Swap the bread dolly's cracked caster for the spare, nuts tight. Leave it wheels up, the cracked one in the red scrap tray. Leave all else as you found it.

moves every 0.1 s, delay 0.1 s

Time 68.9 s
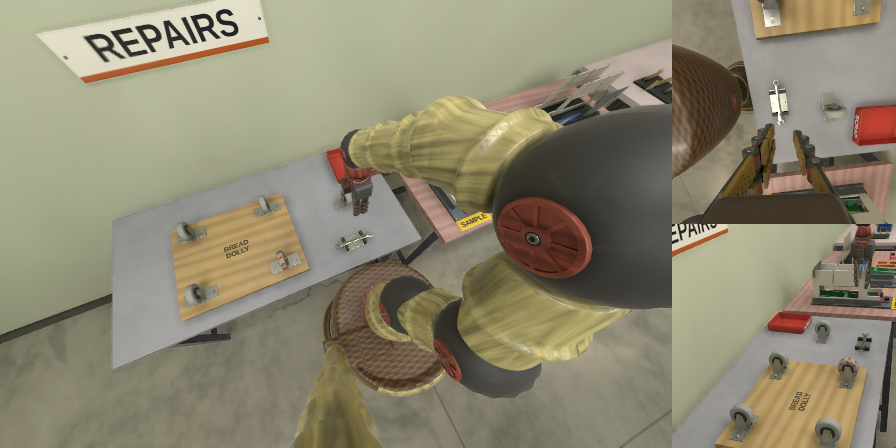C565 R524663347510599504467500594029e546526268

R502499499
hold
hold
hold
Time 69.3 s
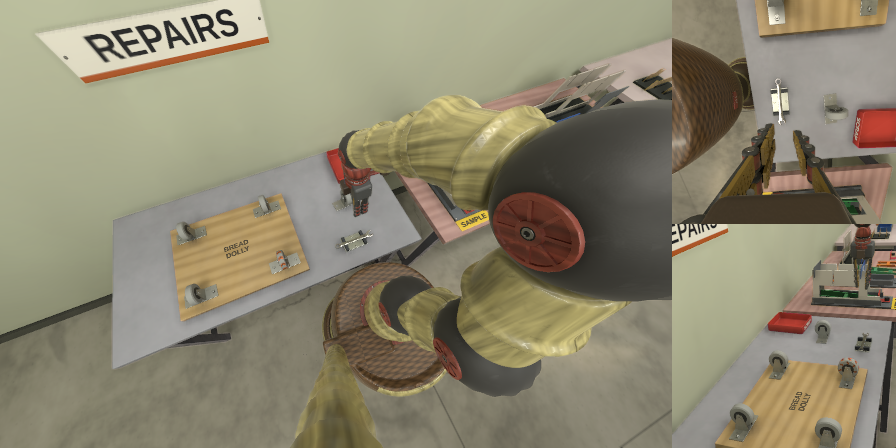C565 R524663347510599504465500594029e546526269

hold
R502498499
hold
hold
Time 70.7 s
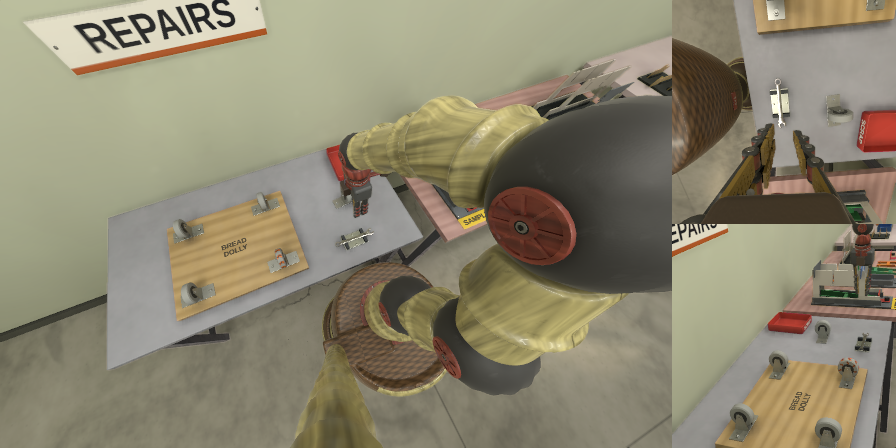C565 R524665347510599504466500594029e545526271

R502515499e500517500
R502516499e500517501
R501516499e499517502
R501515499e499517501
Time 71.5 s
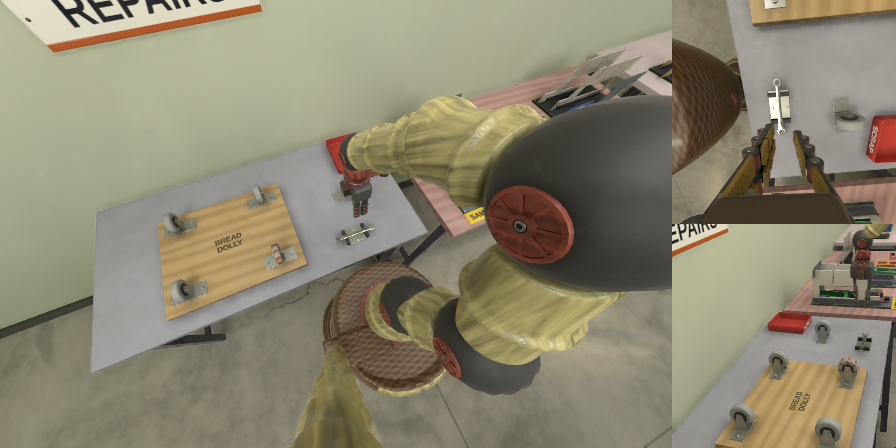C565 R524665347510599504466500594029e545526271

R501516499e500517501
R501516499e499517501
R501517499e499517502
R502515499e500516501
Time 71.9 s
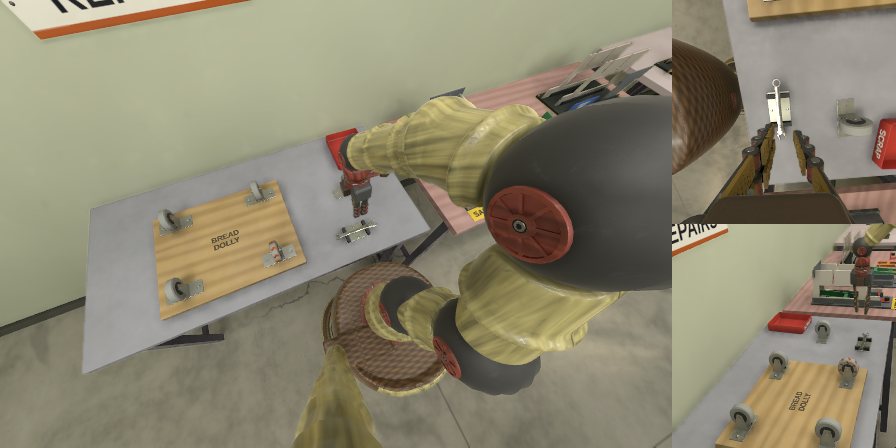C565 R524665347510599504466500594029e545526271

R501515499e500516501
R501515499e500516501
R501514499e500516501
R502514500e500516501
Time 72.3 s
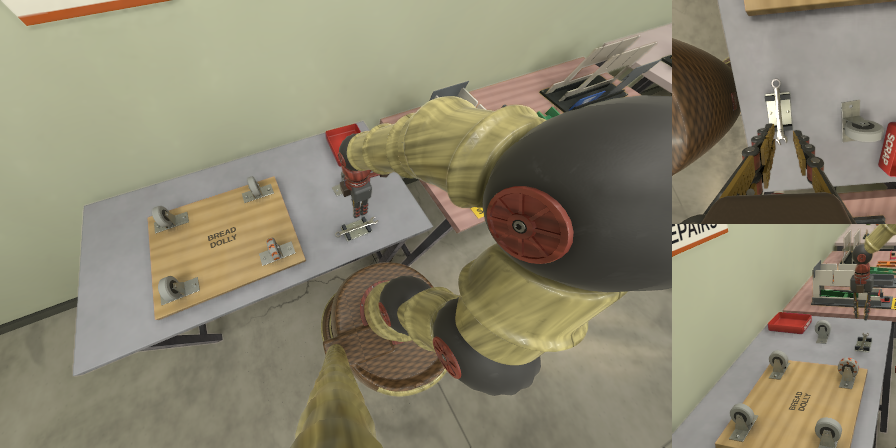C565 R524665347510599504466500594029e545526271

R502511500e500516499
R501507499e501513497
hold
hold
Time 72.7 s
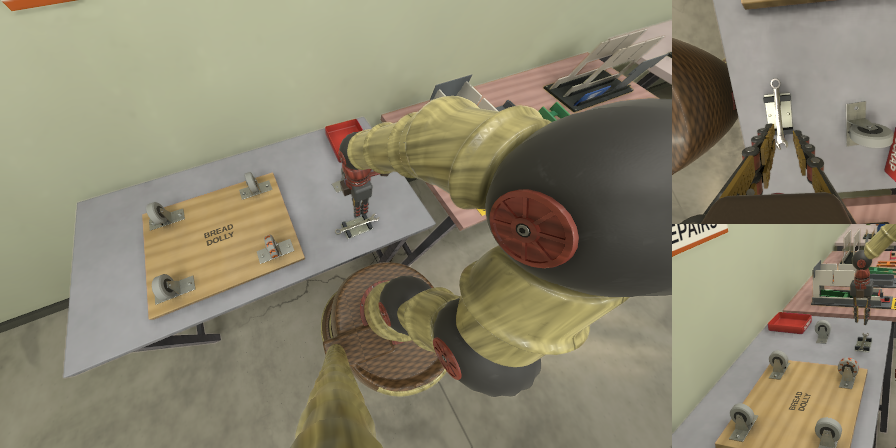C565 R525664347510599503466500594029e546526270

hold
hold
R502500500500500501500
R503505497499499503500
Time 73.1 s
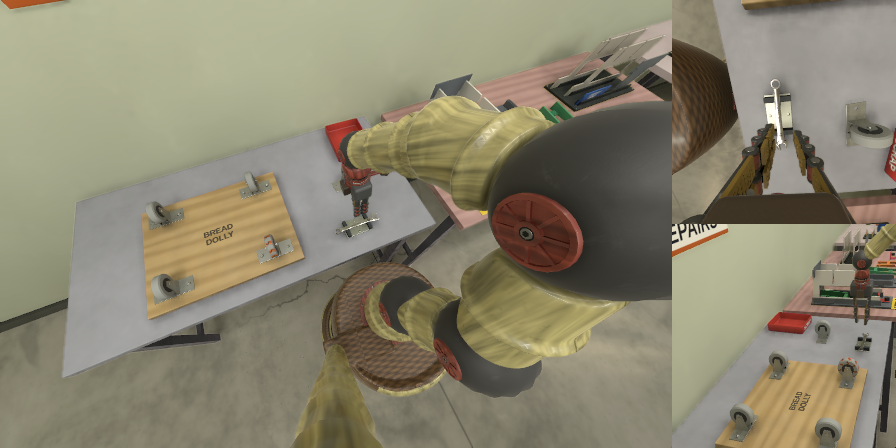C565 R524663347510599504466500594029e546526270

R505514495498498505500
R507527493498498506500
R506538494498498507500
R504544496
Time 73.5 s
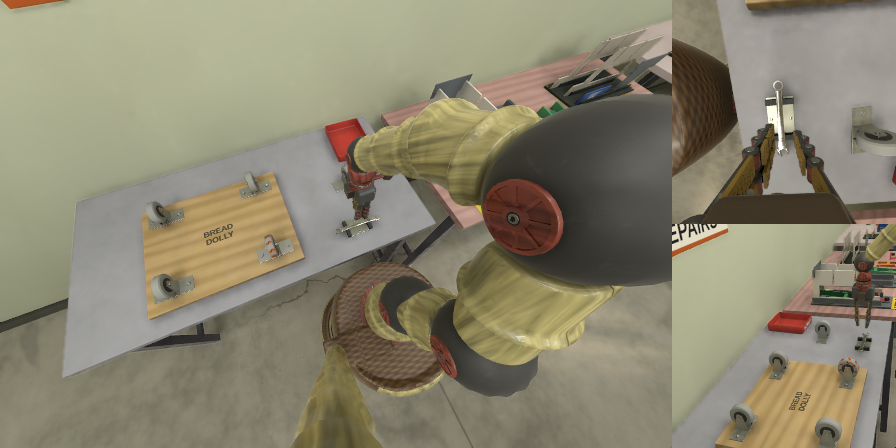C565 R526669345504600501464500593029e545527273

R503543498
R501533499500500501500
R501521499
R501509498
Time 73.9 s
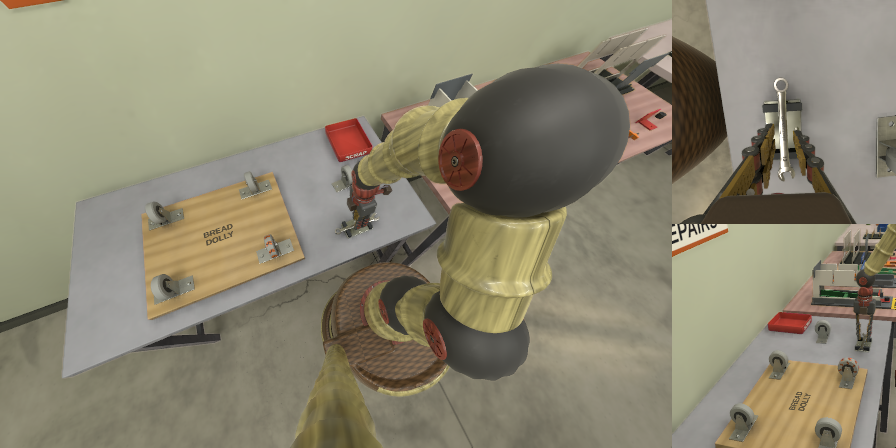C565 R526687344500600499463500593029e542531286

R501502498
R501499499
hold
hold
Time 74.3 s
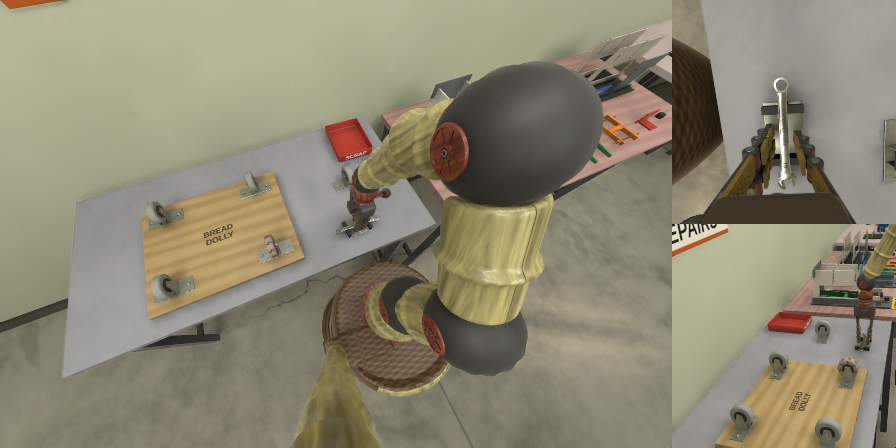C565 R526689344499600500463500593029e541532289

R501500499
R501500499500500500471
hold
hold
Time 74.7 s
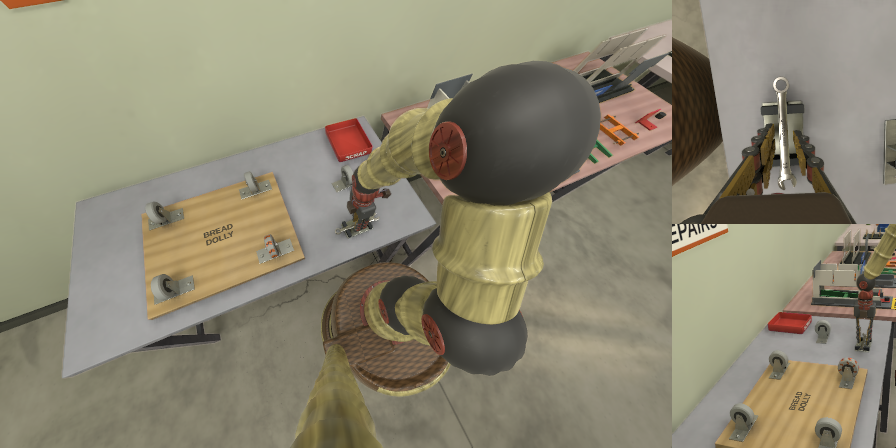C565 R526690344499600500463500593029e541533289

hold
hold
hold
hold
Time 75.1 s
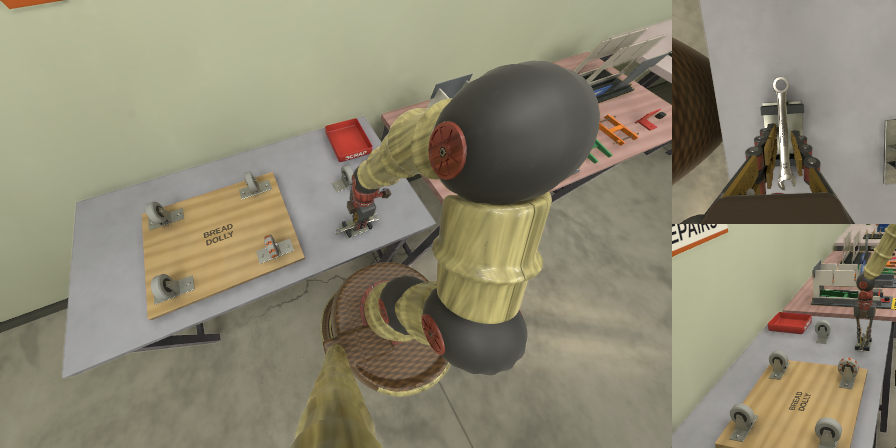C565 R526690344499600500463500593019e541533289

hold
hold
hold
hold
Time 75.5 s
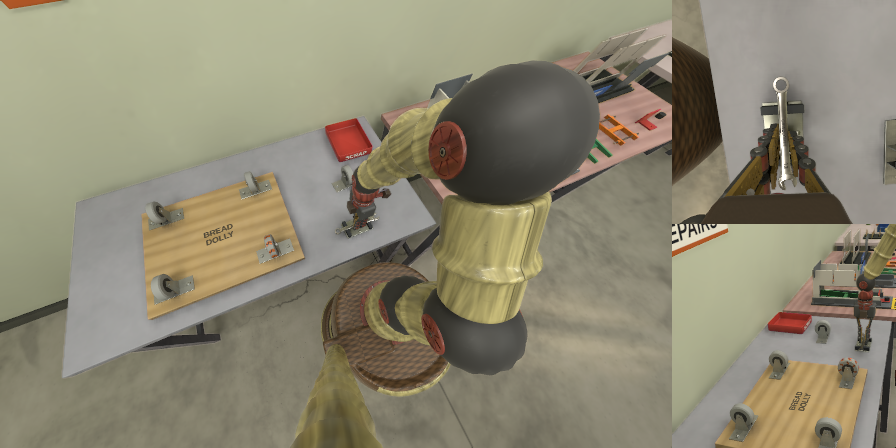C565 R526690344499600500463500593014e541533289

hold
R500492499500502500500
R499485499500505500500
R494481499500515500500
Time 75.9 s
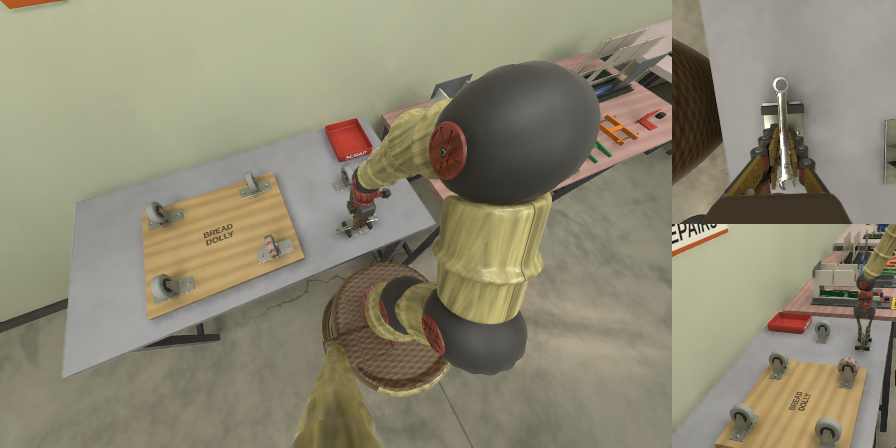C565 R526689344499600500464500593013e541532288

R489482499500527500500
R484485499500538500500
R481487499500544501500
R480490498500547501500
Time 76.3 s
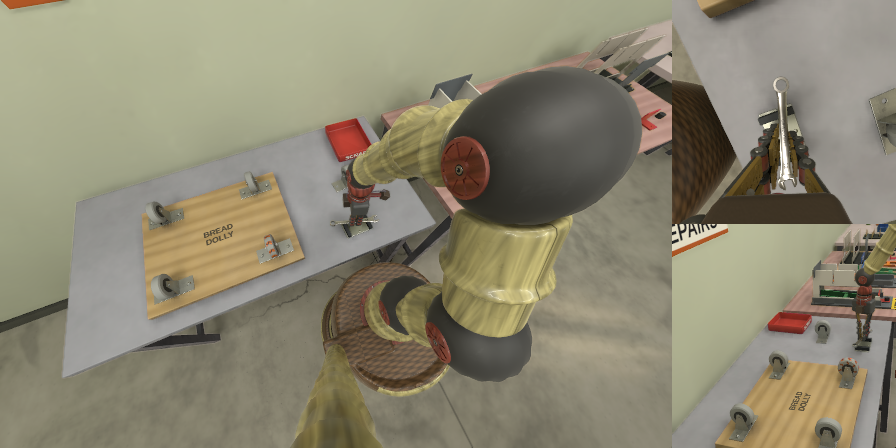C565 R522682344500600500498500600013e541530283

R481491497500547501500
R481492497500547501500
R480493498500548501500
R479494497500548501500
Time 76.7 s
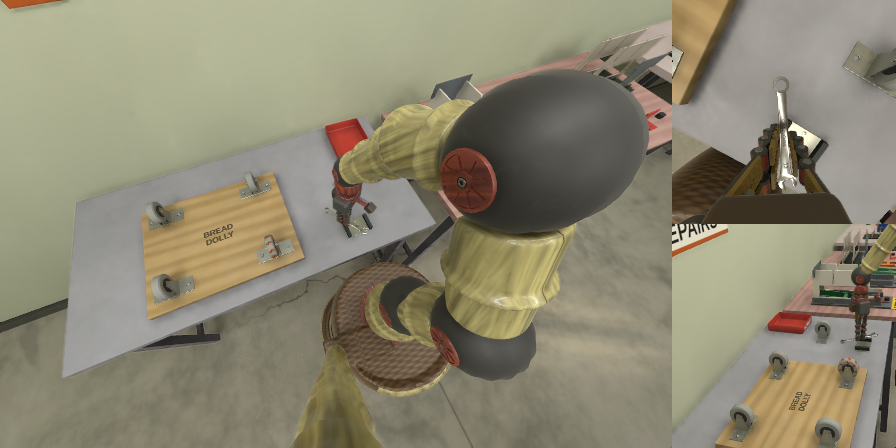C565 R513679343501600501561499579013e540529281

R479495497501548501500
R480496497501548501500
R480496496501547501500
R479496496501547501500
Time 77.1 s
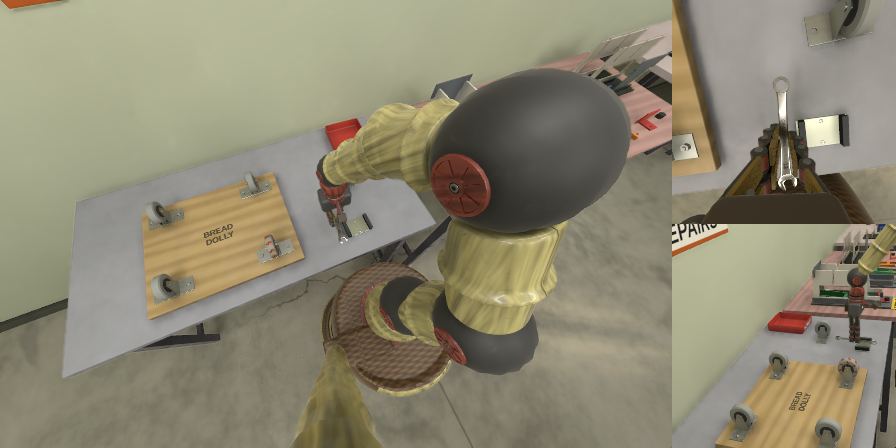C565 R504678342502600502597498522013e538529281

R478497496501548501500
R478499495501548502500
R477500495501547502500
R477501494501543502500
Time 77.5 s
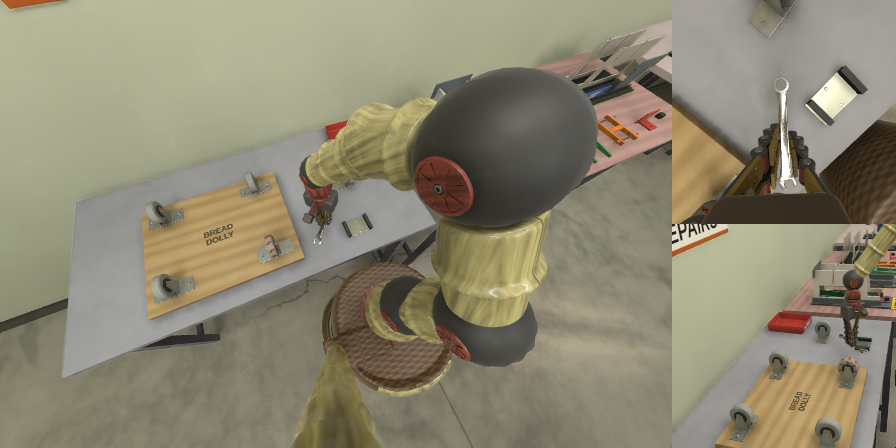C565 R495677341503600502590498456013e535530283

R479503492501538501500
R483505492501527501500
R488505493500517501500
R495502496
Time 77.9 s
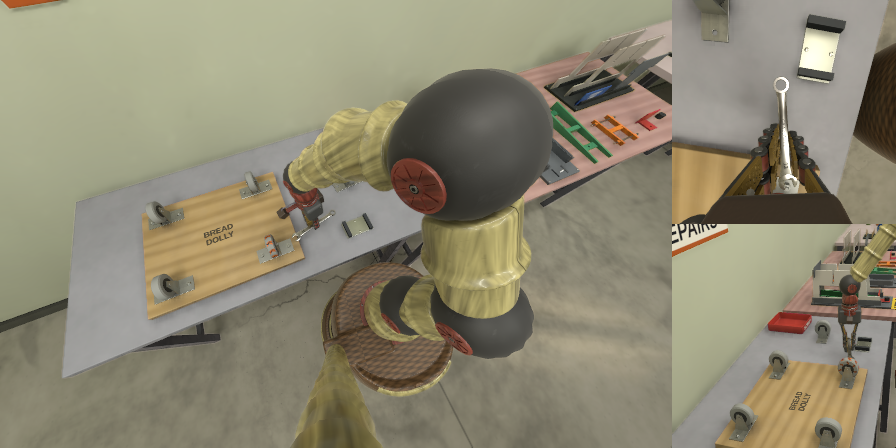C565 R486679338504600502555500416013e530531285

R500499498500502501500
hold
hold
R502506498499502500500
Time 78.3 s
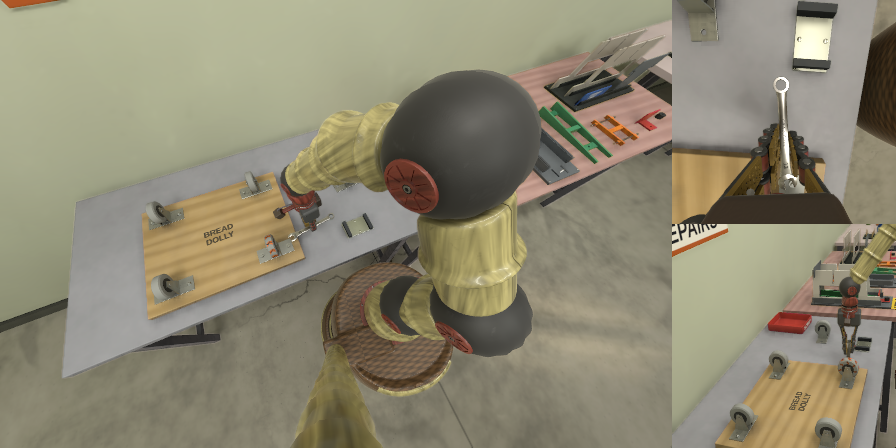C565 R485680337503600502549500413013e530532285

R502513496499504499500
R501515494499503499500
R499511493499502499500
R499505493
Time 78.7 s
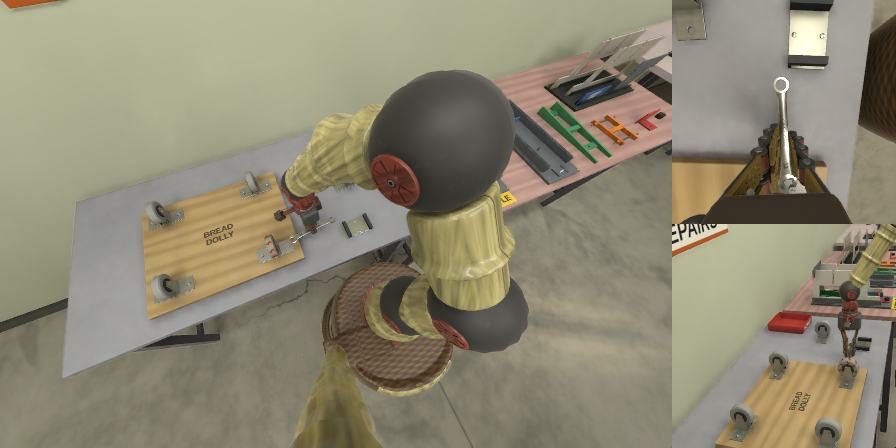C565 R485685336504600500546498411013e527533288

R499501495
R499499497
R499498498
R497498500
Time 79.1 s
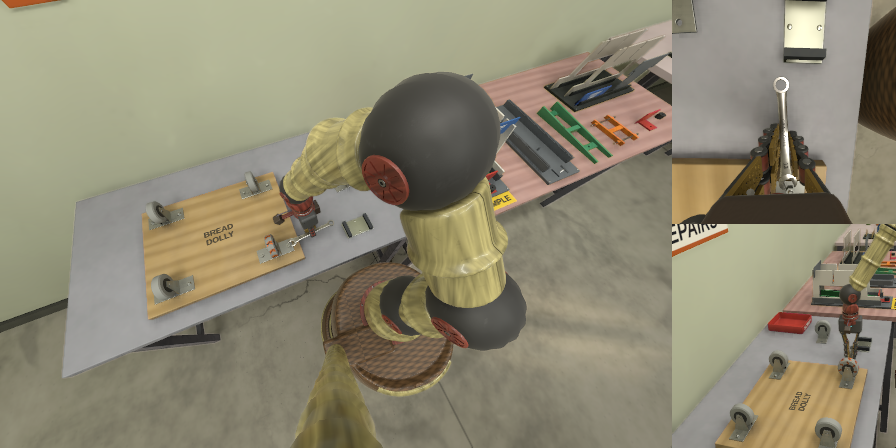C565 R484686334505600500545498411013e525534288

R496498503500498500500
R495498505500494500500
R494498506500493501500
R495498504501495501500
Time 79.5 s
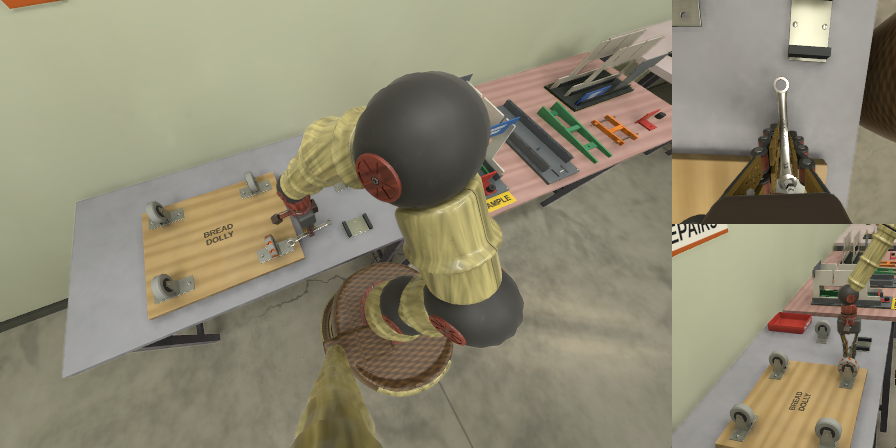C565 R482686335506600499549497413013e524534290

R496498501501497501500
R496498499501499501500
R497498497501499501500
R497497497501499501500
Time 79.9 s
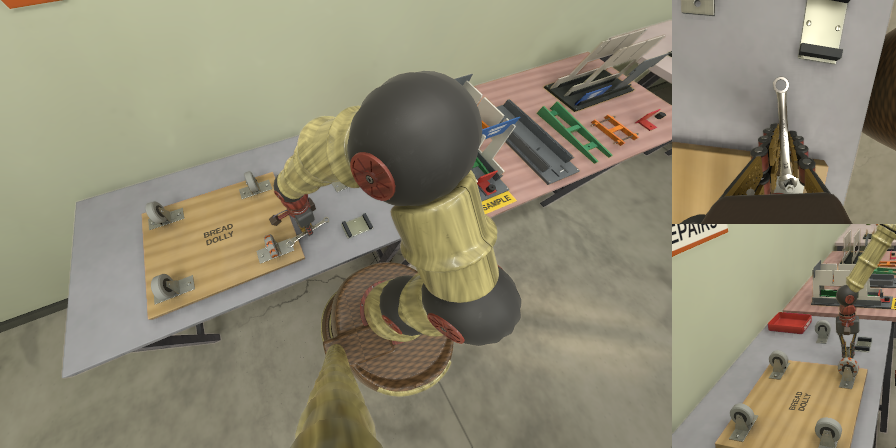C565 R480687335506600500555497417013e523535290

R497497497500497501500
R496498500500494501500
R496498503500491500500
R496498505500488500500
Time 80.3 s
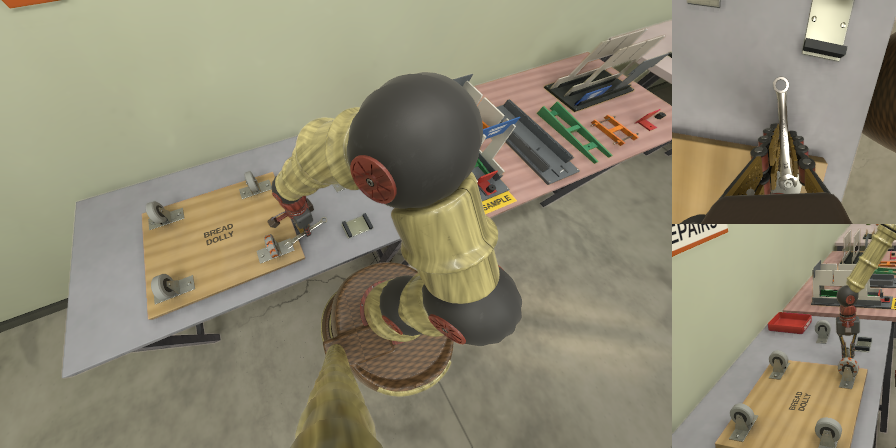C565 R479686335505600500560498420013e523535289

R494498506501487501500
R493498507501486501500
R494498506501487501500
R496498504501491501500
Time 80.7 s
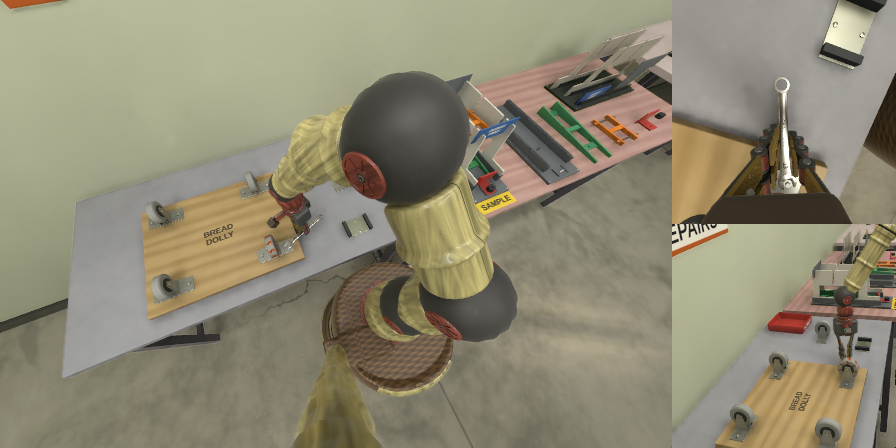C565 R477686337505600500570496429013e520535291

hold
R499498501
hold
R499498501501497501500
R496498503501492501500
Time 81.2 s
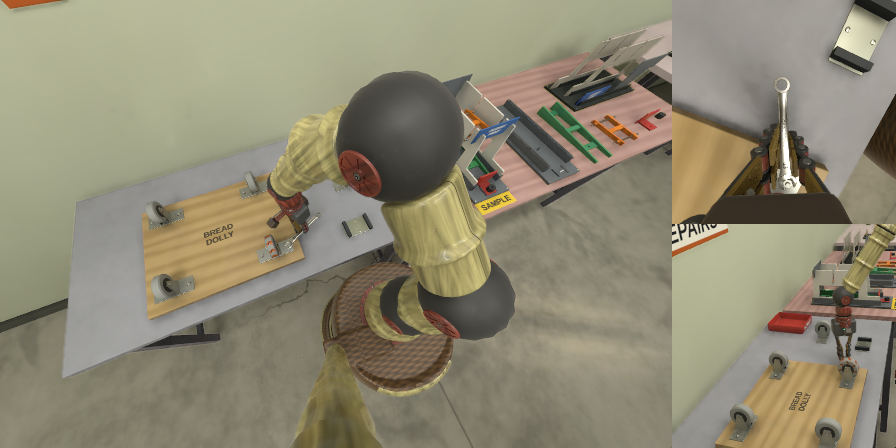C565 R476686338505600501575497434013e520536292

R493498505501487501500
R489498506501482501500
R487498507501478501500
R486498506501477501500
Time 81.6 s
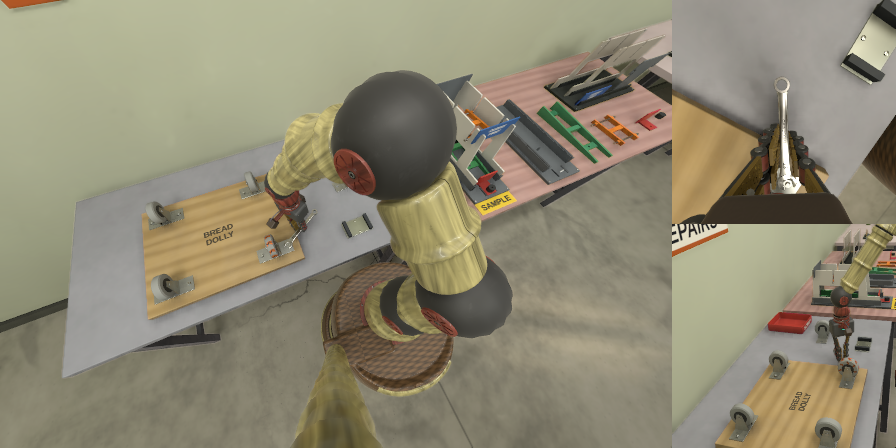C565 R473686339505600501584496445013e519536292

R486498504501478501500
R486498503501478501500
R487498502501479501500
R490498500501484501500
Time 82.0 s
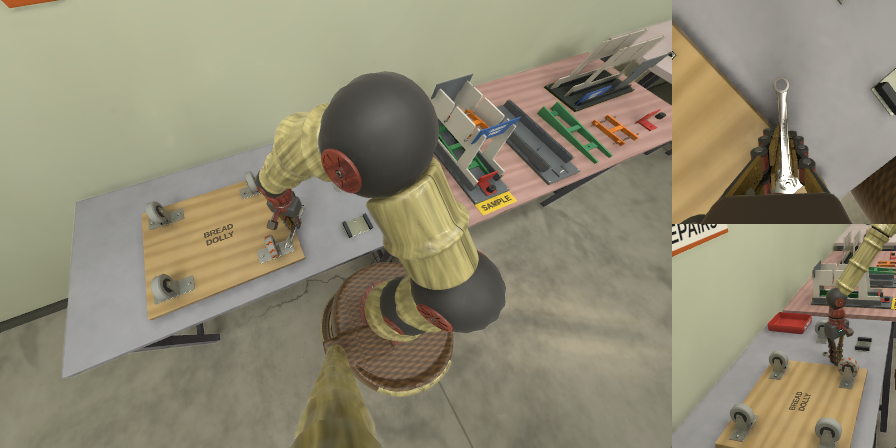C565 R467686341504600503597497475013e516537293

R493498499500489501500
R499498499500496501500
R503498500500503500500
R503498505
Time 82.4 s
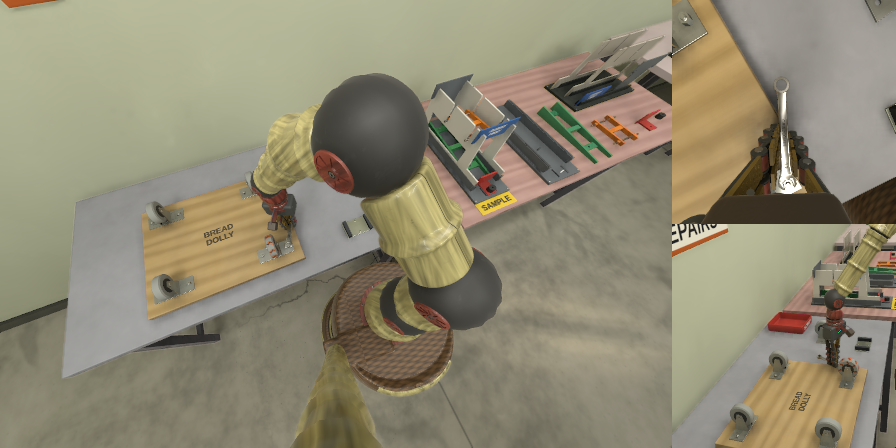C565 R464686342503600504600497492013e515538294

R500498512
R499498516
R499499514
R500498508
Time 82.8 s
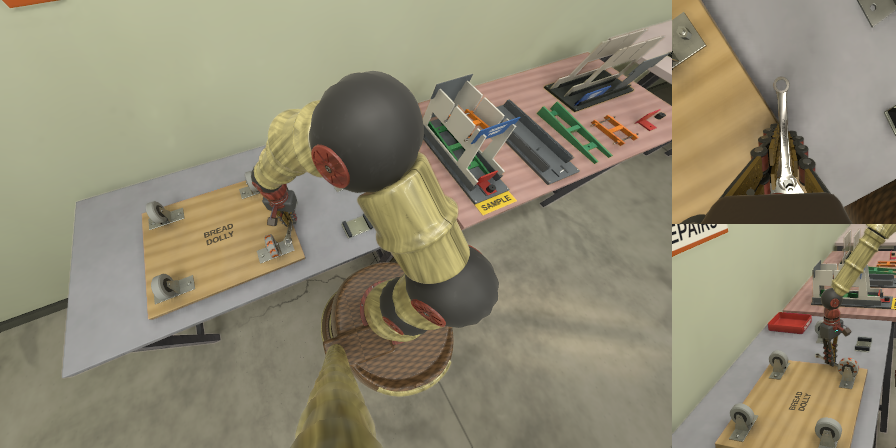C565 R464686346503600504599497489013e514538296

hold
hold
hold
hold
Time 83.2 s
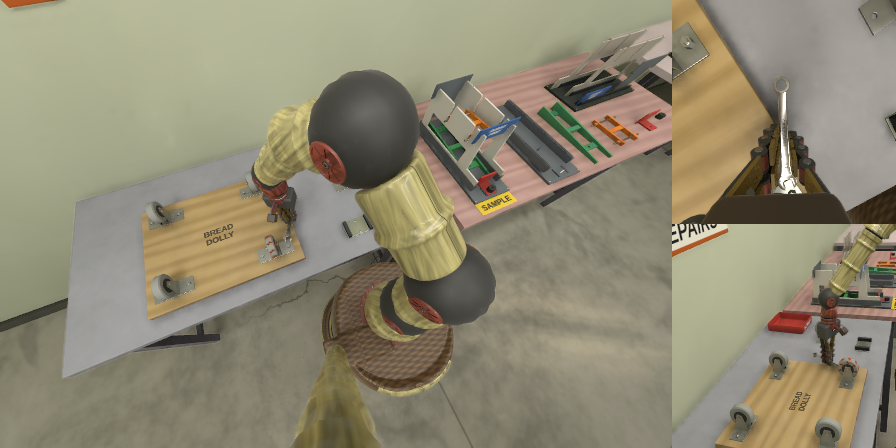C565 R464686348503600504599497489013e514539297

hold
R502491504
R501481508
R497467508500497501500
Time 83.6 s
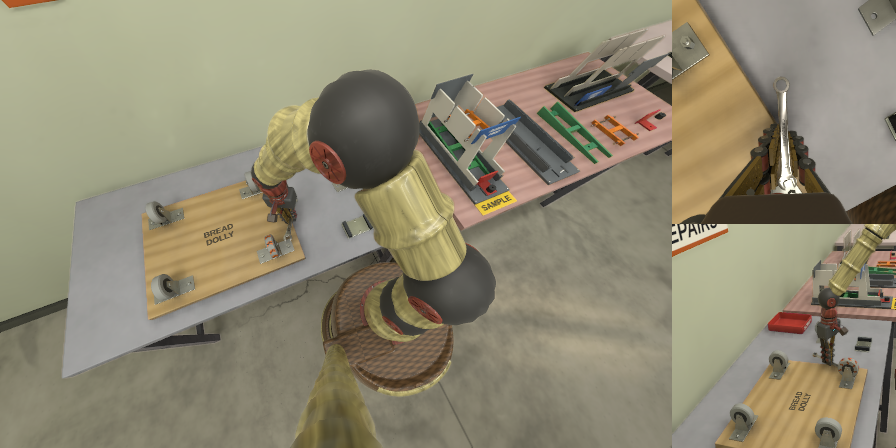C565 R464685349503600504599497489013e514539297

R492457505500493500500
R483452498500488500500
R476454490500484500500
R468461483500480500500
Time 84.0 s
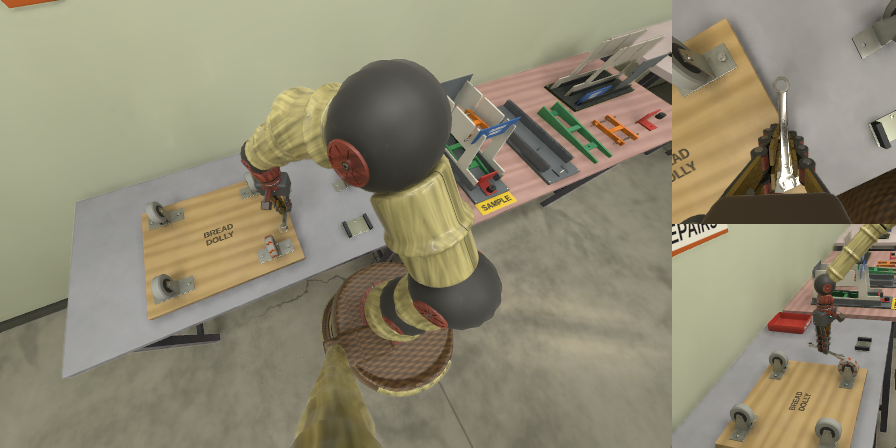C565 R460670351502600504600498498013e518534292

R462468480499477500500
R459477477499475500500
R456485475499474500500
R455494473500473501500
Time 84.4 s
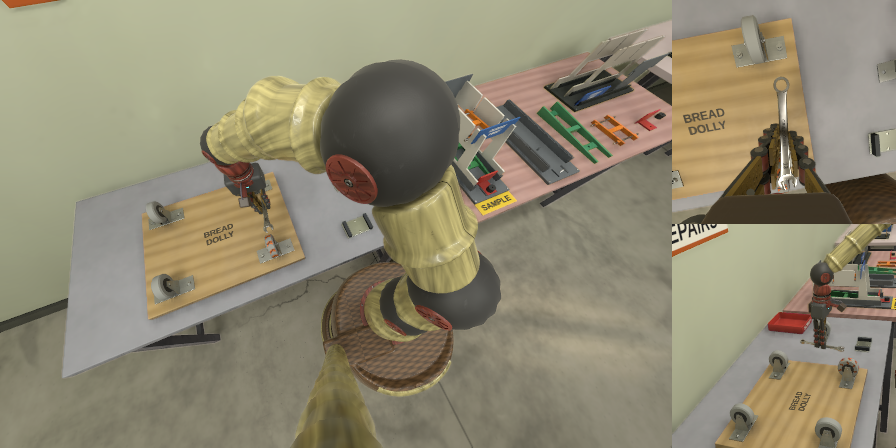C565 R444657343502600504595497530013e517532288

R456502472500472501500
R458512472500473501500
R461521474500475501500
R467531477500477501500
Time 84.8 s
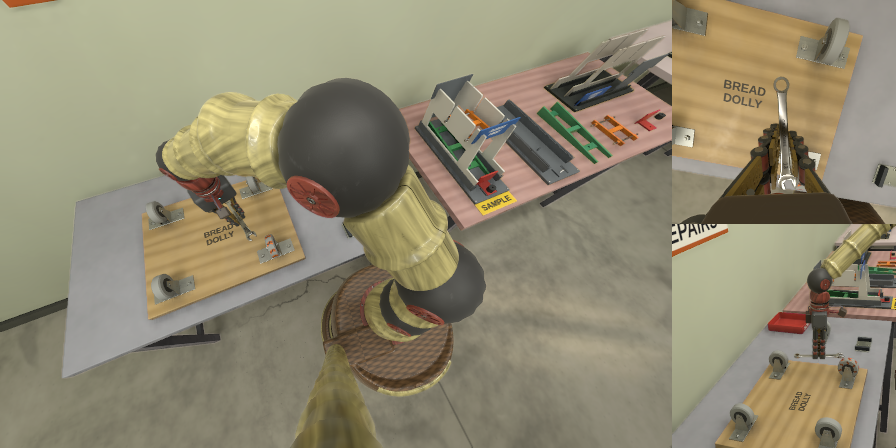C565 R426657332500600505577497564013e507535287

R474538480500480501500
R486542485500485501500
R498542491500491501500
R507532496500495501500
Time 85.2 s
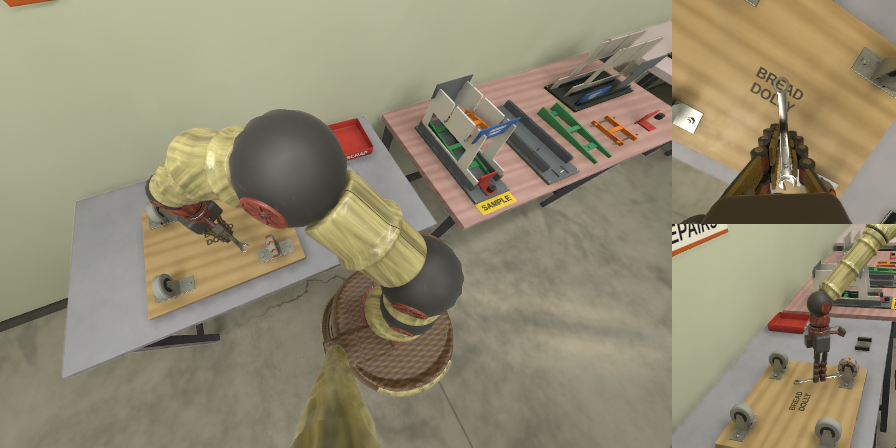C565 R415672324499600505555497583013e496542288

R510520499
R508507500500500501500
hold
hold
